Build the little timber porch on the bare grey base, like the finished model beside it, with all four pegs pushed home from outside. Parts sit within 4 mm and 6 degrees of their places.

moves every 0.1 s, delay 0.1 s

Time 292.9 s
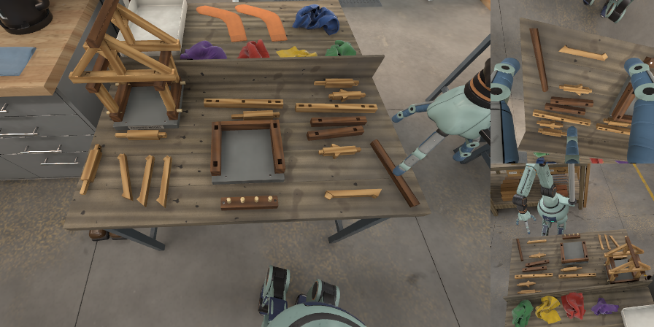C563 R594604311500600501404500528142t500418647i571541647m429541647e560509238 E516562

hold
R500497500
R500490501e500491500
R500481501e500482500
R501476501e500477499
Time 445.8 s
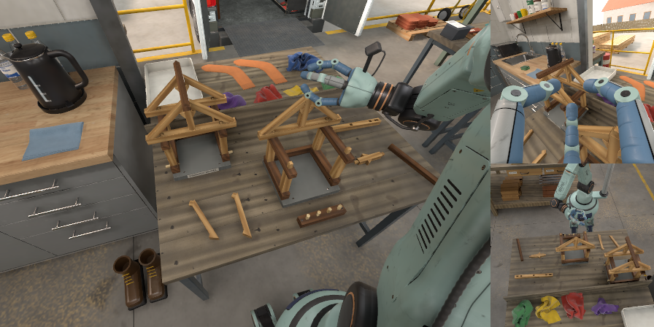C553 R542578372411508545542554573036t500474647i522513647m477513647e564519286 E483553

R524495510507479484500
R527501511507480483500
R530505511507482483500
R532508512507483482500
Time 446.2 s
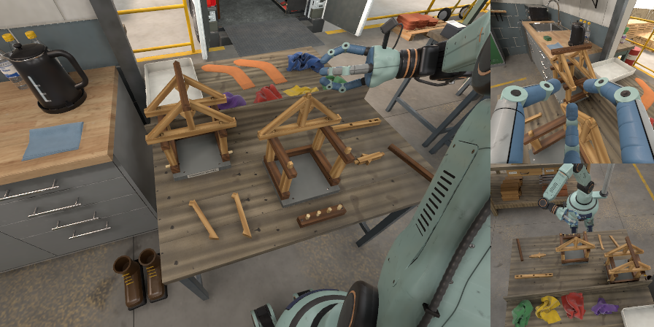C554 R554579376406529518529537588036t500474647i522513647m477513647e572527296 E483553

R534511513507484481500
R536515514507485481500
R538522515507485480500
R539529517507485479500
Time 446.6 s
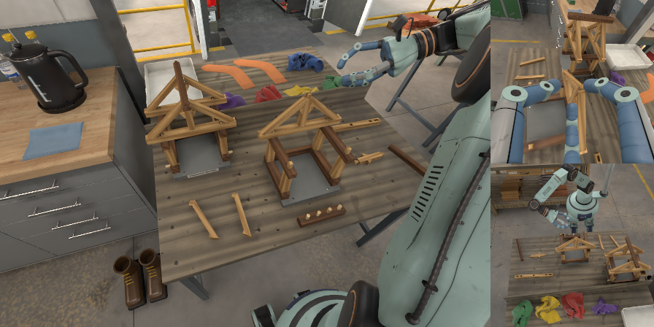C554 R571587381417555501514521597036t500474647i522513647m477513647e580539307 E483553

R537536518507486478500
R534541518507487478500
R532544518507489478500
R530546518507490478500
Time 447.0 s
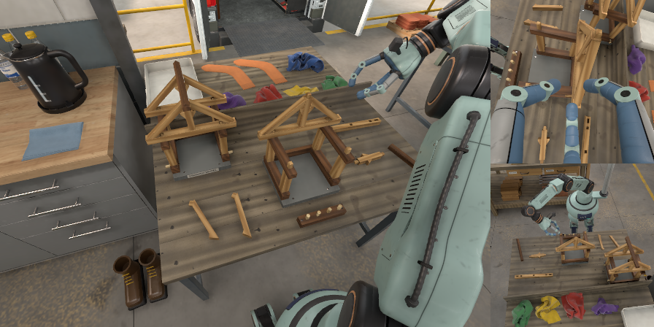C554 R587605389440579493500509600036t500474647i522513647m477513647e585553316 E483553

R529547518507489477500
R528548518507490477500
R527548518507491478500
R526548518506492479500
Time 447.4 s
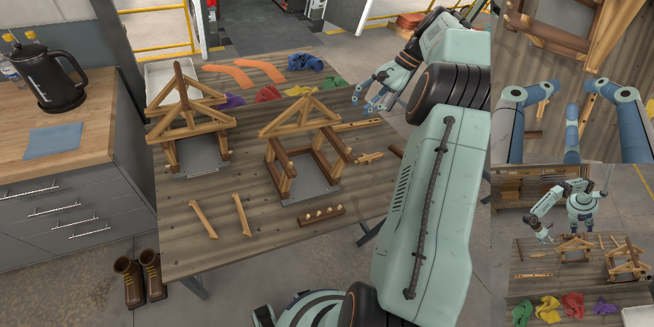C554 R601626396470595495486501599036t500474647i522513647m477513647e584561321 E483553

R524547517506493480500
R520545516505494482500
R514537513504496486500
R509533510503497491500
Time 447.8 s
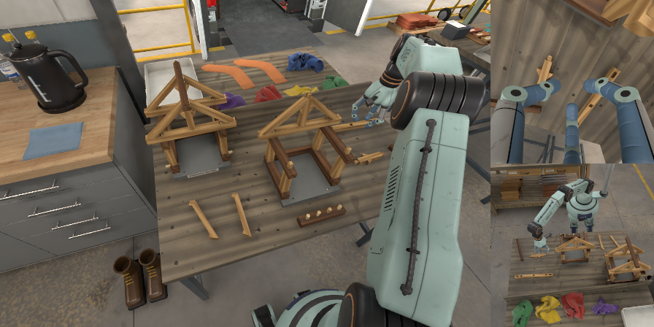C554 R612645403495600499477500597036t500474647i522513647m477513647e582567325 E483553

R504534509502499495500
R501538508501500498500
R499539507
R499539507
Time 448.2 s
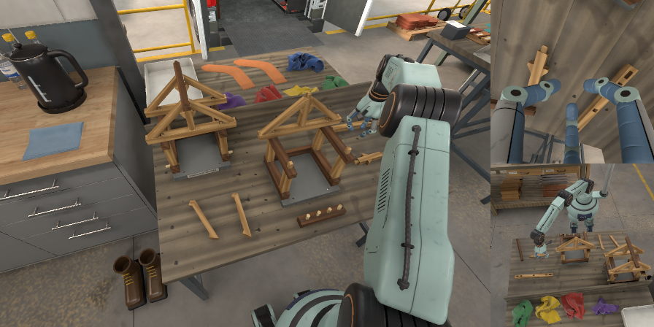C554 R613662407500600500476500597036t500474647i522513647m477513647e582576329 E483553

R499531506
R499522504
R500511502
hold
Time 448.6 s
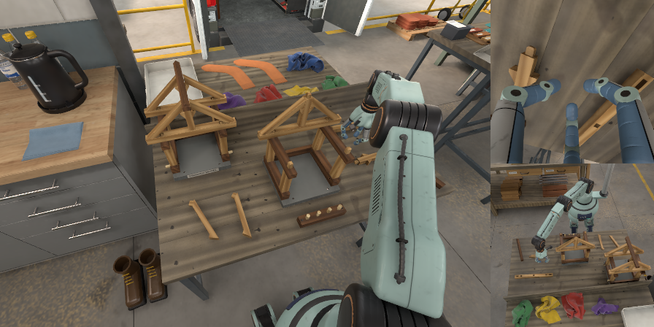C554 R613672409500600501476499597036t500474647i522513647m477513647e582585331 E483553

hold
hold
B503498500
B513492500
B525484500
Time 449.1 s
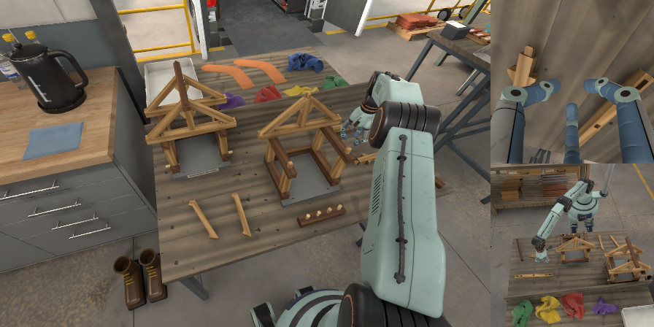C553 R613671409500600501476499597036t500474647i522513647m477513647e583585333 E483553

B537476500
B544471500
B546470500
B543472500
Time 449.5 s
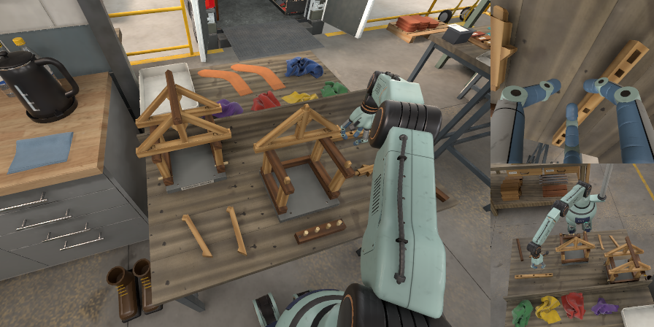C554 R613672409500600501476499597036t500474647i522513647m477513647e583585333 E483553

B536477500
B526484500
B512493500
hold
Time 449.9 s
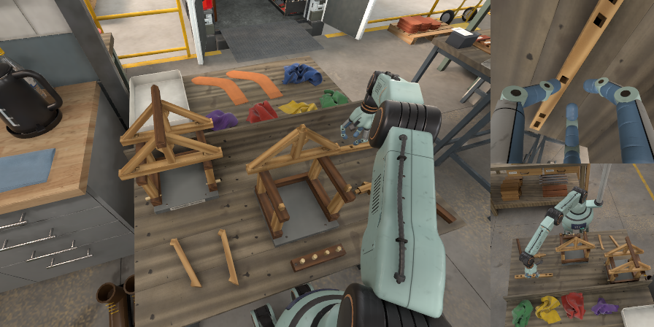C554 R612672408500600500476500597036t500474647i522513647m477513647e582585330 E483553

hold
hold
hold
hold
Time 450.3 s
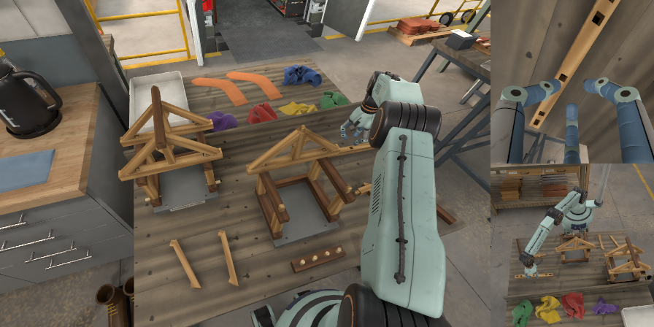C553 R613671409500600501476499597036t500474647i522513647m477513647e583585331 E483553

hold
hold
hold
R501493498
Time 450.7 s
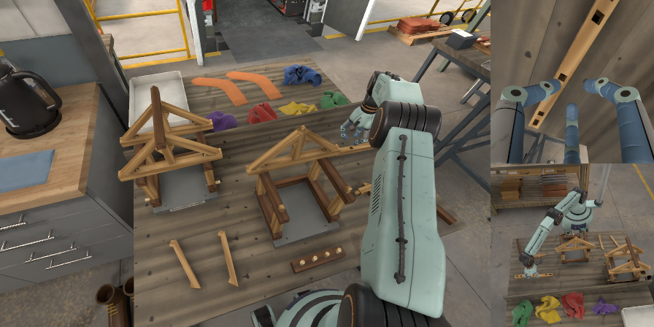C554 R613672409500600501476499597036t500474647i522513647m477513647e583585331 E483553

R503486495
R503488495
R502498496
R501507498
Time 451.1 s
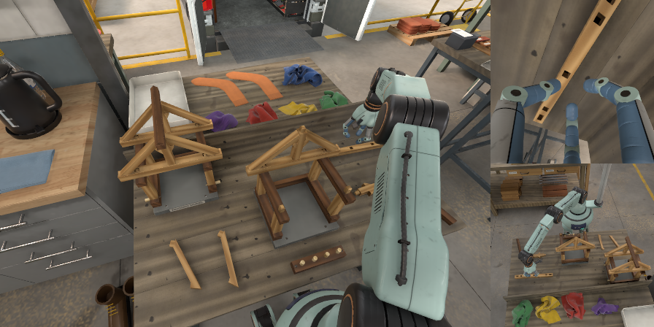C553 R614668407500600501476499597036t500474647i522513647m477513647e583580330 E483553

R501514499500500499500
R500511500
hold
hold
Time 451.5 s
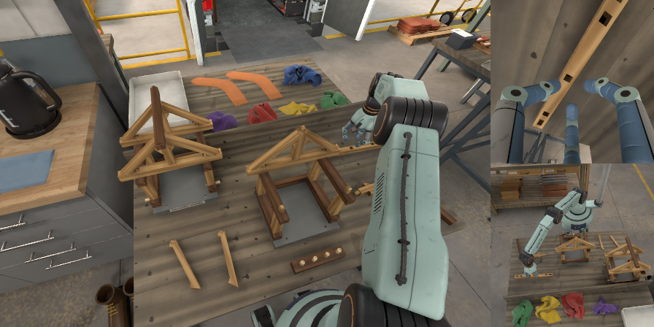C554 R614672407500600501476499597036t500474647i522513647m477513647e583581330 E483553

hold
R500507500t500493500i507504500m494504500
R501515500499501500500
R501518501t500494500i506503500
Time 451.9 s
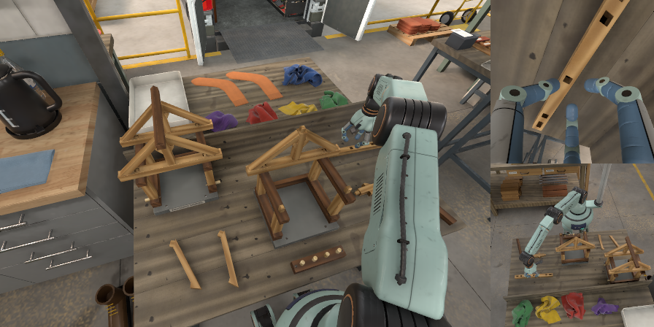C554 R614674407501600501476499597043t500470647i525515647m474514647e583582330 E483553

R500517501
R500515500
R500513499
R500512500
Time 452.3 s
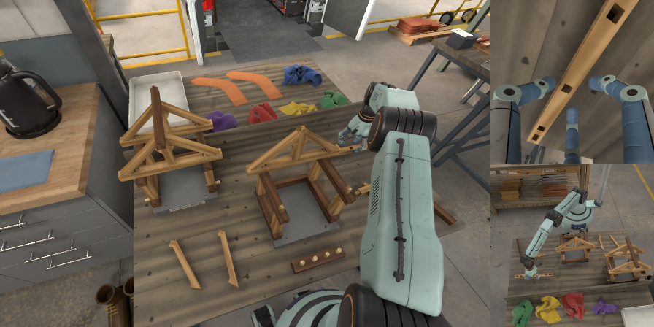C554 R614682407500600500477500597051t500467647i529517647m471517647e583589331 E483553

R500511500
R500507500
hold
hold
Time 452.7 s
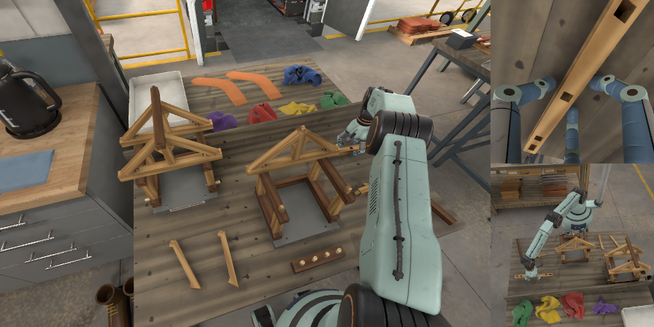C554 R614685407501600500477500597051t500467647i529517647m471517647e584591331 E483553

Rt500506500i494497500m506497500
Rt500512500i489494500m511494500
Rt500512500i489494500m511494500
Rt500509500i489493500m511494500
Rt500503498i496497497m504497497
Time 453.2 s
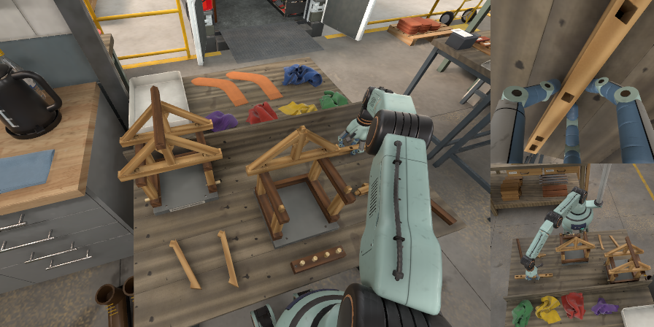C554 R614685407501600500477500597032t500476647i520513647m480513647e584591331 E483553

Rt500509495i490492493m510492493
Rt500516491i485488488m515488488
Rt500517491i487489491m513489491
R500498500t500520491i490489494m510488494
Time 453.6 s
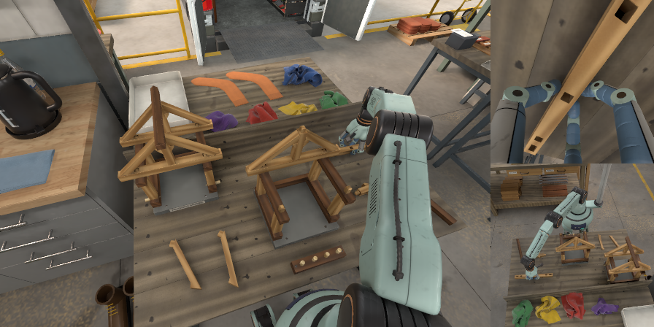C554 R614685407501600500477500597021t500476646i511510642m489510642e583591331 E483553

R500492500i495488497m505488497
R500484500t500519492i496488497m503487497
R500477499i497487496m503486496
R499471499
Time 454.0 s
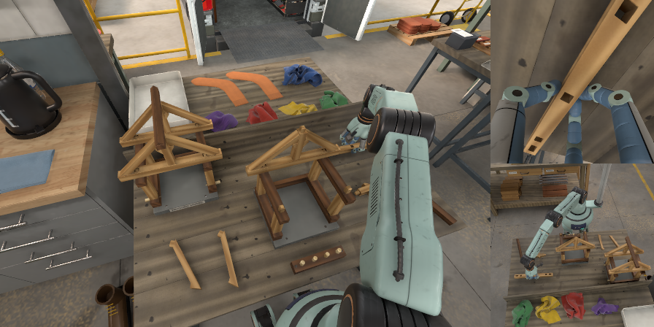C554 R614680407501600500477500597019t500476646i509510643m491510643e583586331 E483553

R497462498t500519492i490490493m510490493
R496454496
R495446495
R494441494
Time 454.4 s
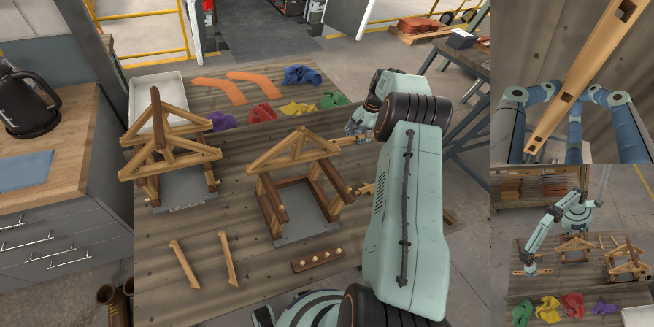C554 R613662405501600500477500597017t500476646i507510642m493510642e581572327 E483553

R493439493499499500500i493489494m507489494
R493439492
R492440491499499500500
R491440490498499500500
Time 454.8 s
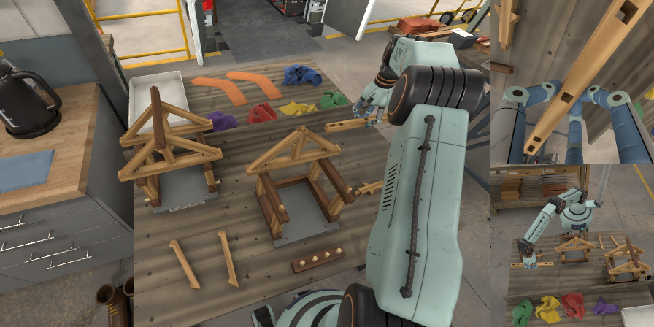C554 R610636402501600500476500597017t500476646i507510642m493510642e577557322 E483553

R489440489
R487442488499499500500i494488494m506488494
R483444484499499500500
R480449479
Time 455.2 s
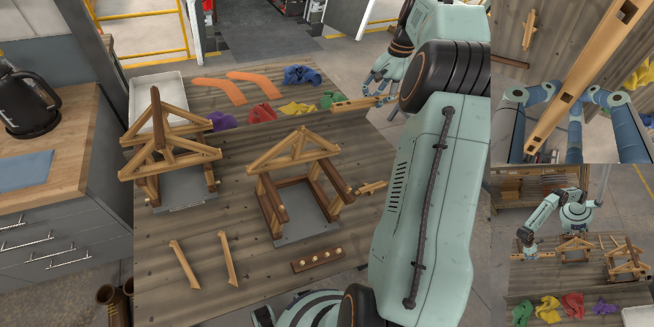C554 R604609397501600499475502597017t500476646i507510642m493510642e573545315 E483553

R477459475499499500500
R473471471498499500500
R469483467498499500500
R466492464
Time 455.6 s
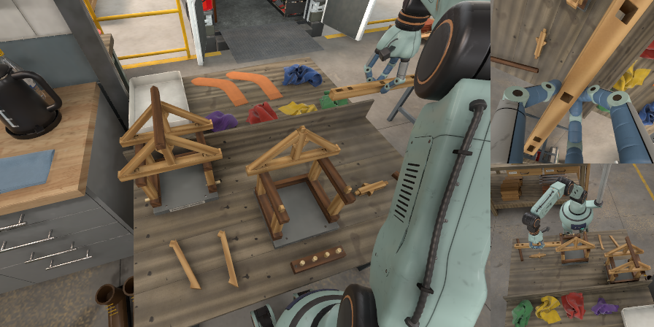C554 R593593385502600497473503596017t500476646i507510642m493510642e564530302 E483553

R463497459499499500500
R460500456i495487494m505487494
R459503456499499500500
R461506457
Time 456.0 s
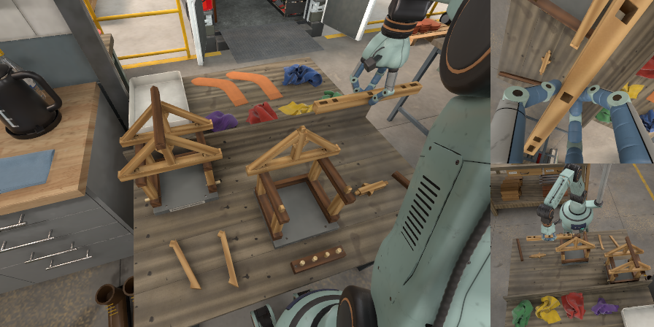C554 R577593367502600497472503596017t500476647i507510642m493510642e554517283 E483553

R466510463
R472513470499500500500
R480513478
R487510486
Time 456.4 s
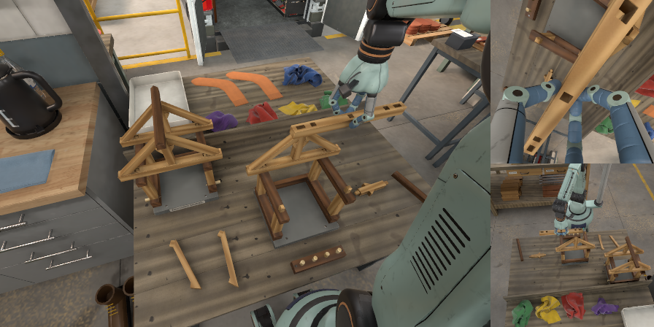C554 R562598351503600497472504596017t500475647i507510642m493510642e549512270 E483553

R494506493499500501500
R498502498
Ri496486494m504487494
hold
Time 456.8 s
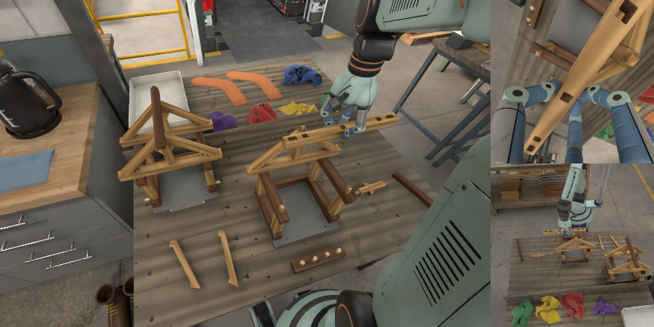C554 R560600348502600496472505596016t500475647i507510642m493510642e549512269 E483553

B499501500
B493504500
Rt500520491m503487495 B481509500
B468516500
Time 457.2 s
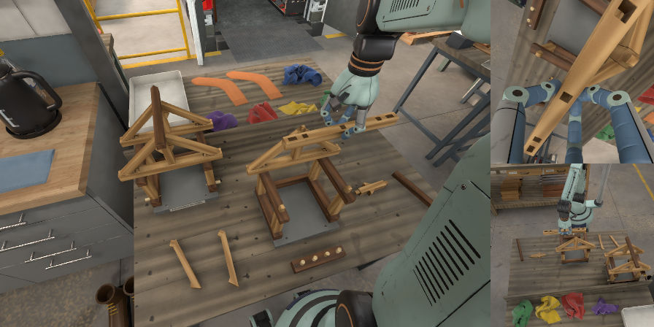C554 R560600348502600495472505596016t500475647i507509642m493509642e549512268 E483553

B458521500
B451525500
B448526500
B449526500
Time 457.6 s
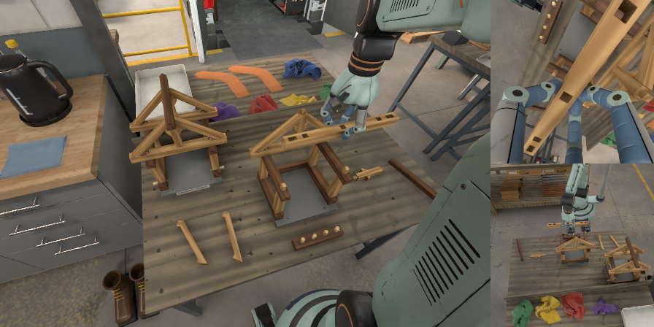C554 R560600348502600496472505596016t500475647i507509642m493509642e549512269 E483553

B454523500
B463519500
Ri497486495m502487496 B474513500
B487507500
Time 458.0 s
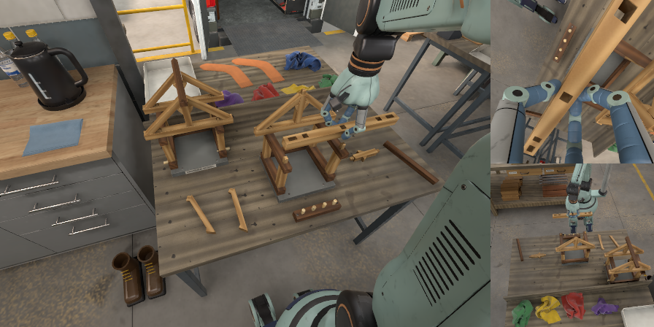C553 R560600349502600496472504596016t500475647i507509642m493509642e549512269 E483553

hold
hold
hold
hold
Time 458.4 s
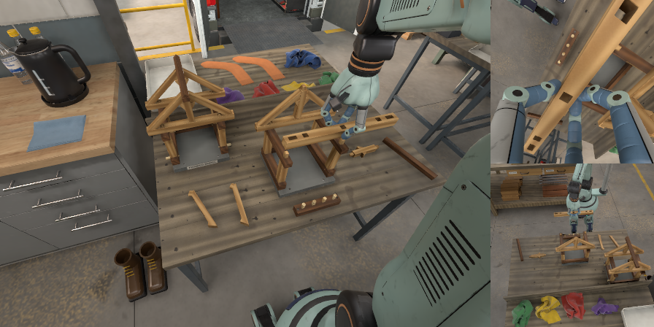C554 R560600348502600496472505596016t500475647i507509642m493509642e549512269 E483553

hold
hold
hold
R501507504
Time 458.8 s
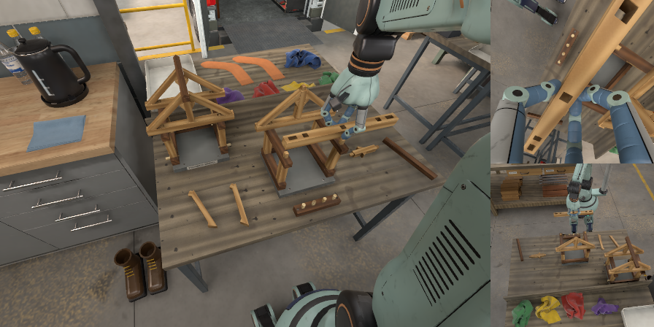C554 R560600348502600496472505596016t500475647i507509642m493509642e549512269 E483553

R501515508t500521490i498486495m501487496
R499523515
R497529523
R495533529
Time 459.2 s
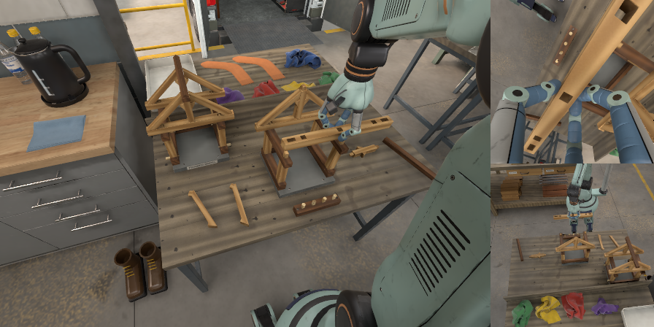C553 R560608354502600495472505596016t500475647i507509642m493509642e550515278 E483553

R493535531
R493533527501499501500
R494529520
R496523511501500500500
